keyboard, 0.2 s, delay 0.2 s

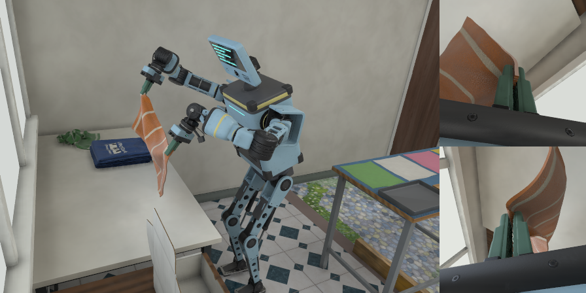R -352 488 1715, -43 84 -33, 59 54 60, 4. L -180 638 1350, -54 82 -18, -49 -48 -73, 3. Base. Camera 1769, 2 40 91, 100 -6 0

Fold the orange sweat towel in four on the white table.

R> d4 f18 w4 k2 e3 l5 x4 L> d8 r15 s4 k2 e5 l4 x3
